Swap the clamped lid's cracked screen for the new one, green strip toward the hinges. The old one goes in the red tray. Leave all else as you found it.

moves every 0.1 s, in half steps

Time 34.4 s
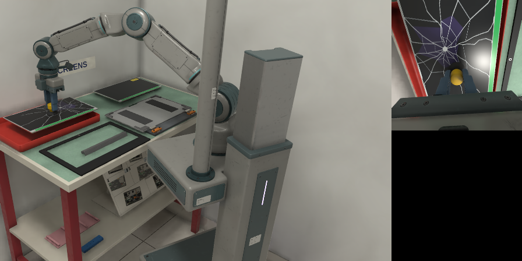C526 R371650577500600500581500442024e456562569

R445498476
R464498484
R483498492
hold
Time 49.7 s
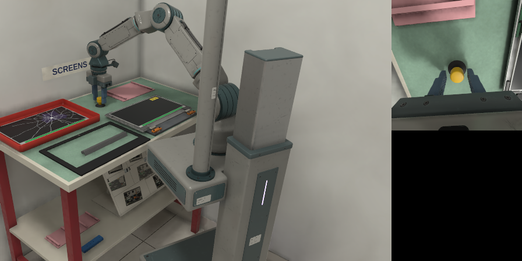C526 R407660629500600500581500441044e478561596

R506446485
R512448466500500500512
R521462437
R530482412e528446463
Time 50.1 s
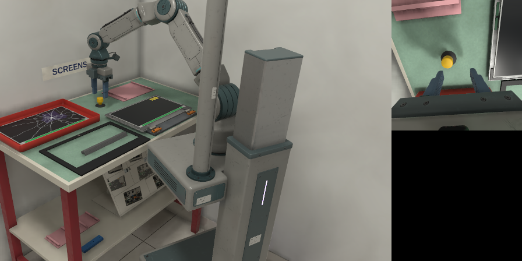C526 R410651620500600500581500441056e481552591

R536496395
R540498393
R538498391
R538498391
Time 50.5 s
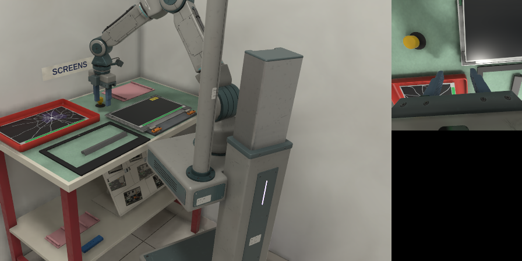C526 R417651598499600500581501441056e486541581

R538500391e518460450
R540498391e519464452
R538498391e516466450
R538498391500500498500e514470446
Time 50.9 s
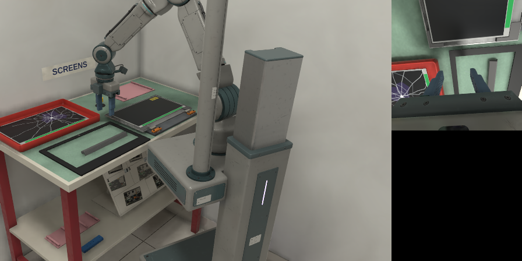C526 R424650576499600500581501441056e490533570

R538498391e514474446
R540498393e516476448
R538498393
R538498393
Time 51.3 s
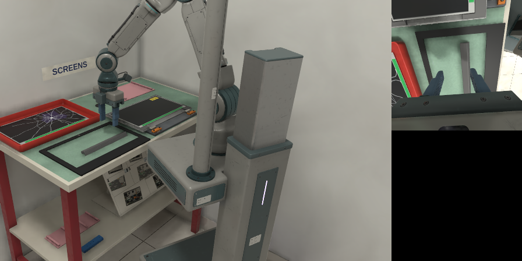C526 R431650554500600501581500441056e493528559

R538498393
R538498395
R532498408
R526498425
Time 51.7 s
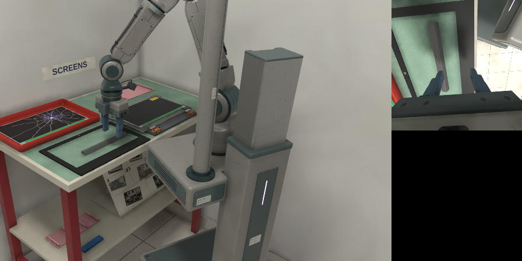C526 R438649533500600501581501441056e495525549

R518498448
R514500464
R506500481
R501500494
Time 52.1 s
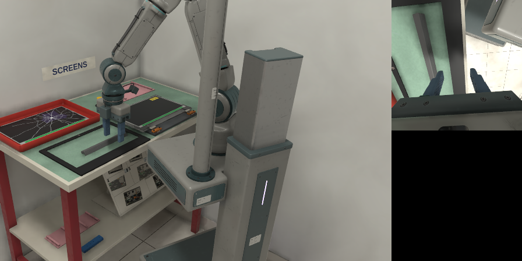C526 R440649527500600500581500441056e496524545

hold
hold
R500516502
R502534502
R502552504
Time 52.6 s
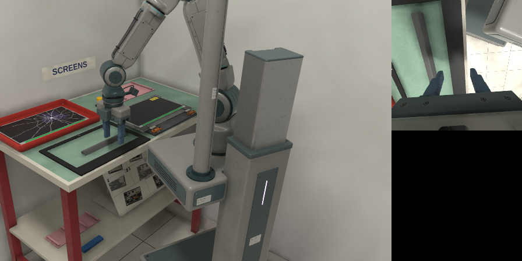C526 R440653527500600500581500441056e493525546

R502560504e449524514
R504554502e453524511
R502540500498500500500e466516498
R500524500e479508488
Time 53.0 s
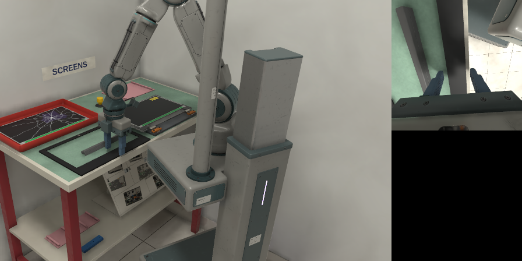C526 R440663528500600500581500441056e484530547

R500514500e486504487
Re495502493
R500502500
hold
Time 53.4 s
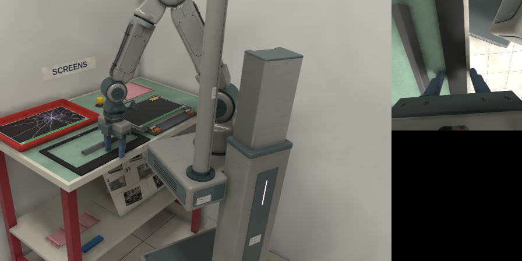C526 R440665527500600500581500441056e482530546

R500500500500500500460
R500500500500500500460
R500500500500500500460
hold
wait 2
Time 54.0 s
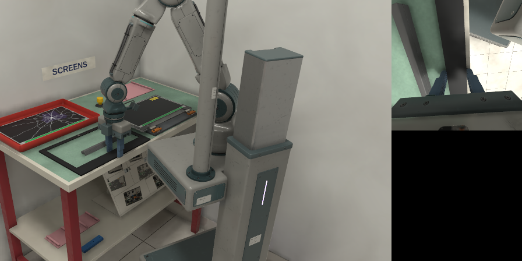C526 R440665528500600500581500441041e482530546

R502482502
R502464502
R502442504
R503434506
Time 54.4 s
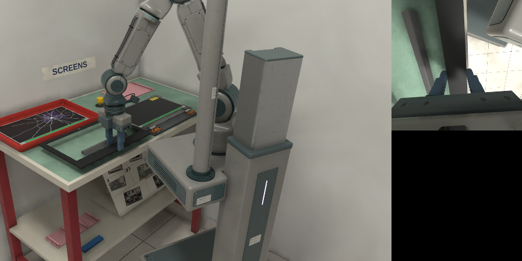C526 R440657528500600500581500441041e488527546

R513444525502500500500
R526466549
R539486578
R549496595
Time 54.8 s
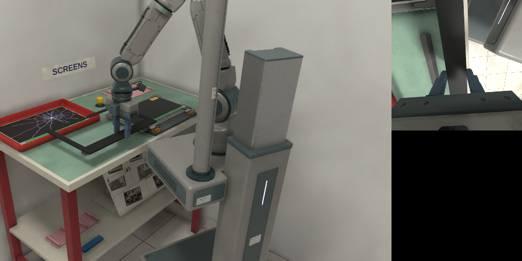C526 R447651539500600500581500441041e500523546

R554498604
R554498604
R554498604
R556498604
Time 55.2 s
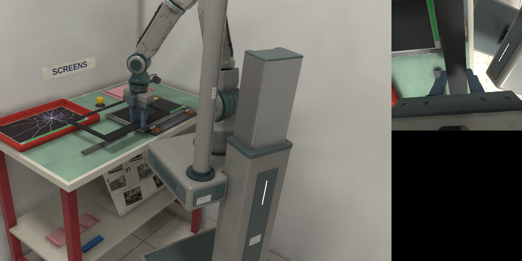C526 R458650560500600499581499441041e509521548

R555498606
R555498606502500500500
R554498604
R554498604
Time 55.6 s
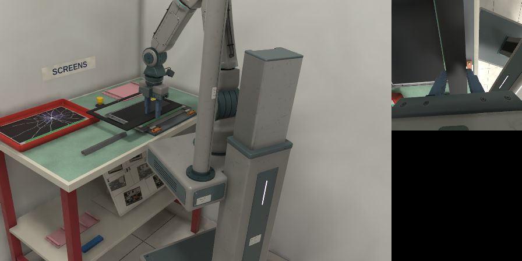C526 R470650582500600499581500441041e514520552

R552498603
R549502597e517508540
R539518576
R526536553
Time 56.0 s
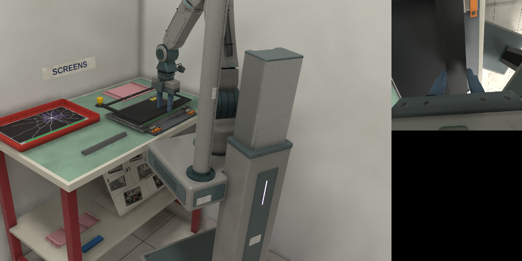C526 R480652599500600499581500441041e517522560

R511540527
R503532510
R502518500
R500506500
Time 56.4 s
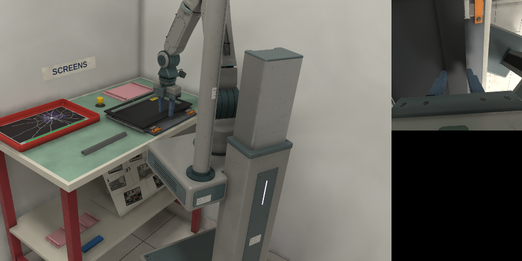C526 R481658602500600500581500441041e514525567

hold
hold
R500508500
R500516500
R500516500
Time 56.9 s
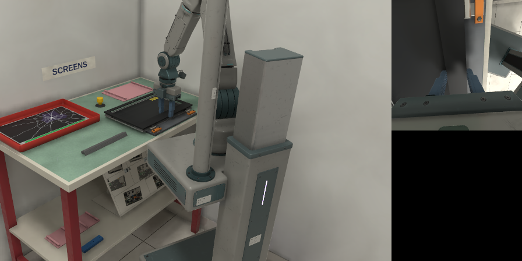C526 R481660602500600500581500441041e514526569

R500512500500500500511
hold
hold
hold
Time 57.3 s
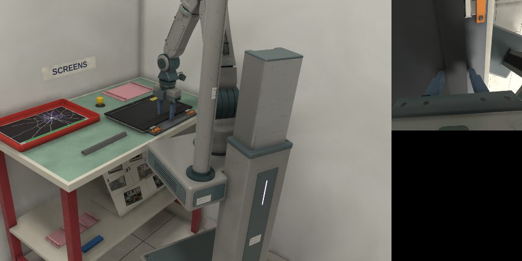C526 R481661602500600500581500441052e513526570

hold
hold
R500474498498500496500
R497450492495500494500
R479444478493500491500
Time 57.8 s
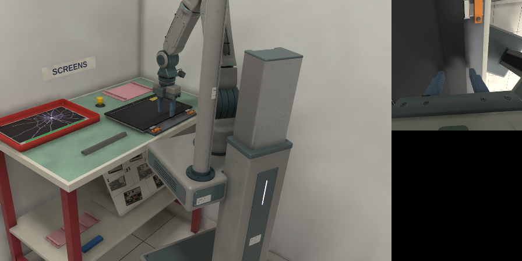C526 R480656601502600498581497441052e514524566

R459458460493500489484
R435472443490500487500
R421482429490500487500
R415488423490500487500
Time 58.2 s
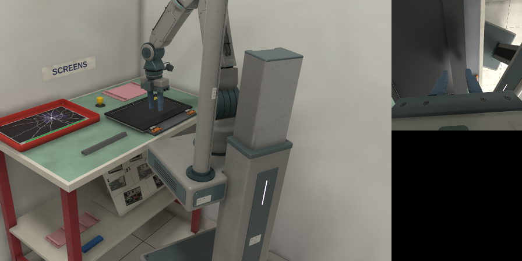C526 R469649591511599492580487441036e510524562

R410490422488500487500
R412490422488500487500
R412490422488500487500e442524519
R412488422490500487500e438528517
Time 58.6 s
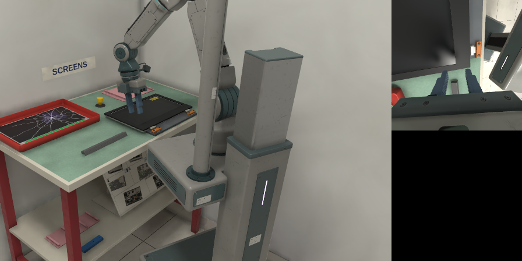C526 R450647575520597485578475443036e498528565

R413488423490500487500
R412488422490500487500
R415488423488500487500
R424490432491500489500
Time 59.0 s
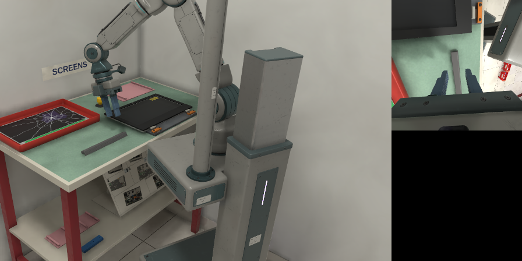C526 R432645559529593479575464445036e484535566

R437492445493500491500
R455494459493500495500
R471494473496500496500
R484496488
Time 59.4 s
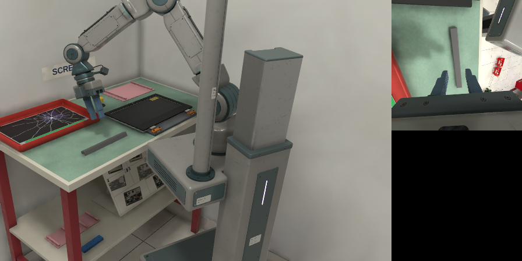C526 R422644551534591475573458447036e475540566

hold
hold
hold
hold
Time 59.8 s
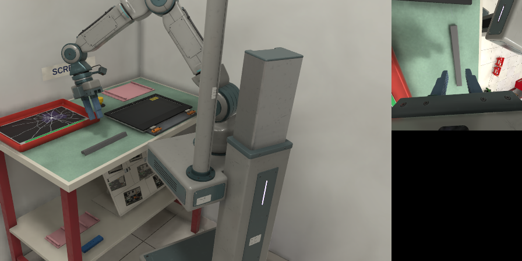C526 R421643550534591475573458447036e475541566

R507518495500500500491
R517538490e493510511
R526562483
R530574480
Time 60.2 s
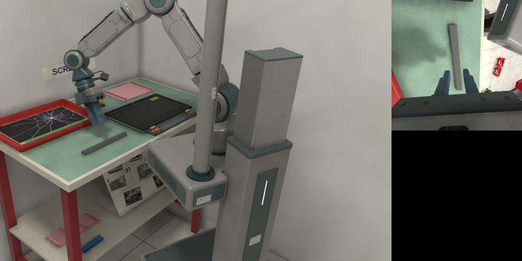C526 R424650548534591475573458447027e473542567

R528570481
R520554486
R513534490
R509522495
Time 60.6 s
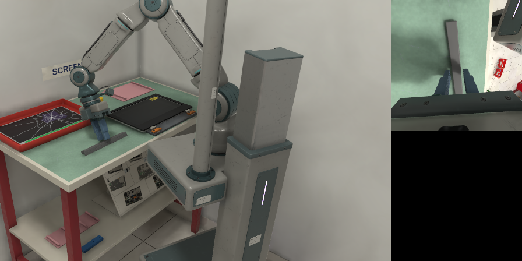C526 R428662545534591475573458447027e470546568

hold
R502504500
hold
R500502500500500500473
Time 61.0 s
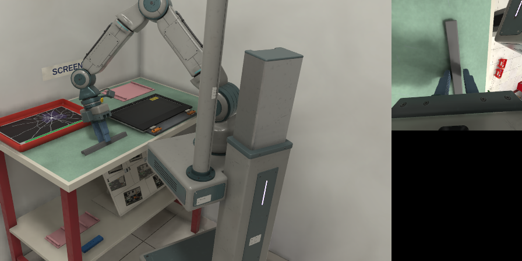C526 R429663545534591475573458447027e469546568

hold
hold
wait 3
R496490502
R493474505498496504500
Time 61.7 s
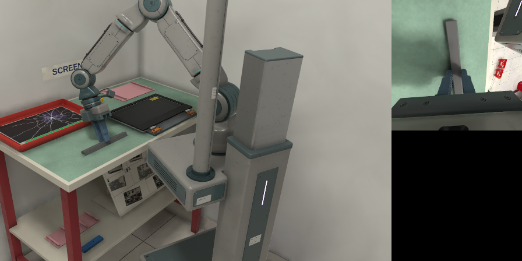C526 R429663545534591475573458447019e470546568

R491452505499488510500
R493438507500480518500
R495432509499474524500
R500434518499472526500
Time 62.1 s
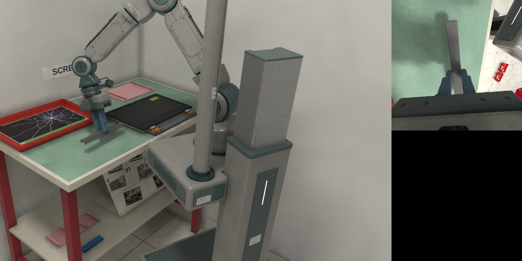C526 R427652546526594479584467457019e478538565

R510450533499472526500
R518470548499470526500
R527488563499470526500e564474515
R532498571501470526500e564478517
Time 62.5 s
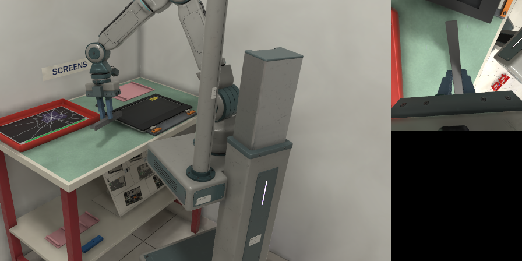C526 R430644555512598482596483476019e491531565

R537502574501472526500
R537502574499472526500
R537500574499472526500
R537500574499470526500
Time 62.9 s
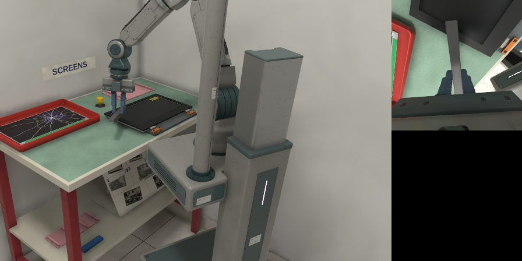C526 R438645570497598482600502495019e504527568

R535500575501470526500
R535502575501470526500
R537500572499470526500
R537500572499470526500e568514549
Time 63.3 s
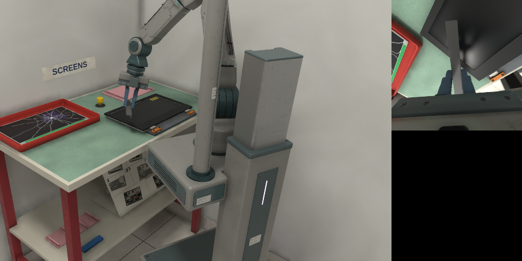C526 R445645585483596480596521516019e516527574

R537498572499472526500e573520556
R537500572499472526500
R537498572499470526500
R537498572501470526500
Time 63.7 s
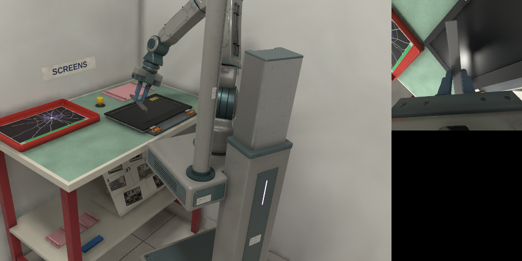C526 R453645599469592475586538535019e531532585

R536498570501470526500
R534504567499472526500
R527520555499478522500
R521536540500484514500
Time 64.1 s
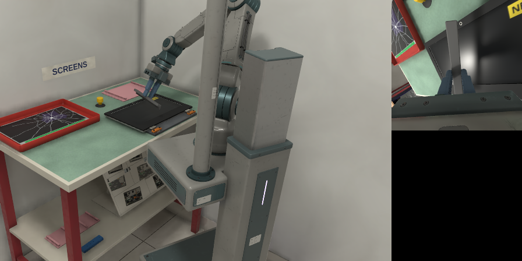C526 R461646613459585468569552550019e546543597

R510542519501492506500
R503540508
R500526500500500500500
hold
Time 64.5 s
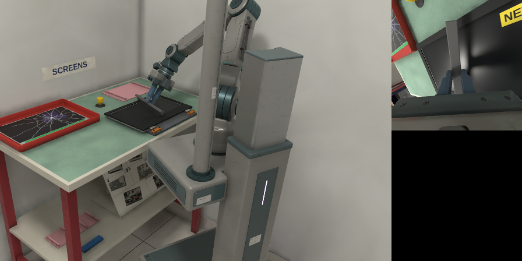C526 R462654615458584466566554552019e548549603

hold
R500498500
R500500500
R500506500
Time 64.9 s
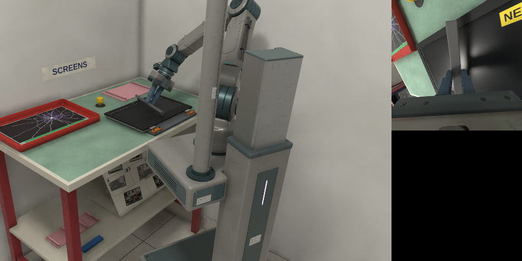C526 R462654615458584466566554552019e548549603

R500514500
R500516500
R500514500
R500512500
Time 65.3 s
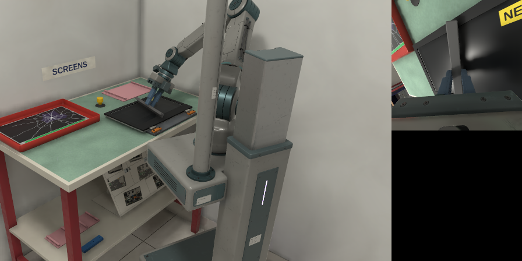C526 R462656615458584466566554552019e547551604

R500514500
R500520500
R500524500502500500500
R500524500
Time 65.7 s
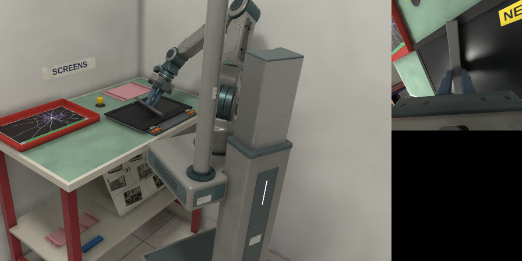C526 R462657615456583465565556552019e548552605

R500526500
hold
hold
R500506500
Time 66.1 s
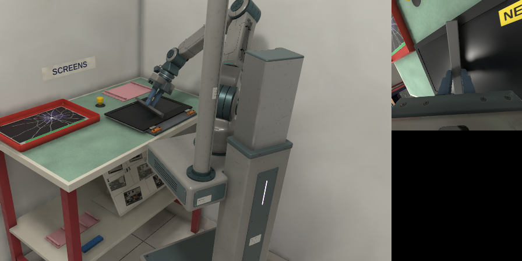C526 R462657615456583465565556552019e549552605

R500486500504502496500
R500472500503512490500
R502464498500526486500
R508472497498534484500
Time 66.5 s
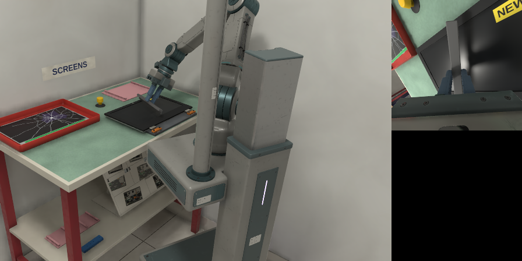C526 R462652615459586471575550544019e545545599

R513482494498536482500
R519490490498536482500e480458452
R522496483500536482500e478460450
R528500481500536484500e476462450
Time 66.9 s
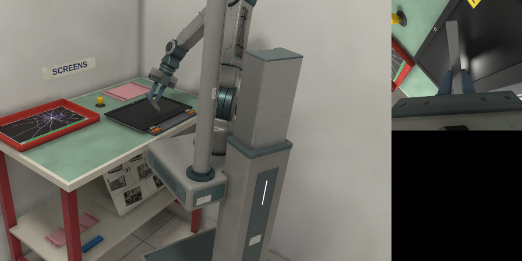C526 R466650613464591481589540522019e541536589

R530502478500534482500
R530504476498534482500
R530506478498536482500
R530506478500536482500
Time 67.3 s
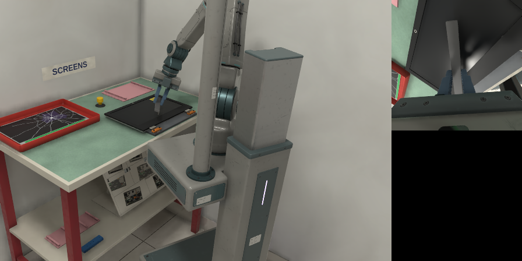C526 R472650608471595488596529498019e535529579

R530504478500536482500
R530502476500536482500
R531504476498536482500
R531504476498534482500
